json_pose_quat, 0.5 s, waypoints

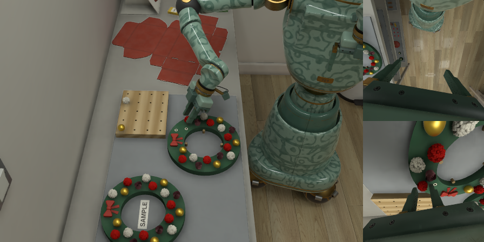R 449 -458 61, 23 -36 -90, 83 55 0, 29. L 348 28 311, 0 0 -100, 0 100 0, 110. Base. Camera 1392 -209 1105, -65 -19 -74, -28 96 0
{"right": {"position": [0.449, -0.458, 0.061], "rotation": [0.192, 0.461, 0.860, -0.104], "gripper": 0.029}, "left": {"position": [0.348, 0.028, 0.311], "rotation": [0.000, 0.000, -1.000, 0.000], "gripper": 0.110}, "base": [0.000, 0.000, 0.000]}

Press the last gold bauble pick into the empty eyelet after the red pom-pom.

{"right": {"position": [0.482, -0.526, 0.096], "rotation": [0.196, 0.419, 0.881, -0.094], "gripper": 0.037}}
